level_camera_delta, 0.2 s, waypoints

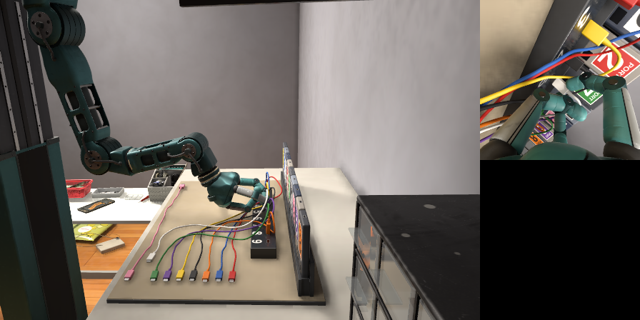R 59 380 899, 92 40 -6, 40 -92 3, 26, tips 0 30 107, 17 10 137, -14 8 137. Base. Camera 436, -1 27 96, 100 3 0

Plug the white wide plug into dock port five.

R500504500500500500485t500500500i478488482m520488482 B500500500
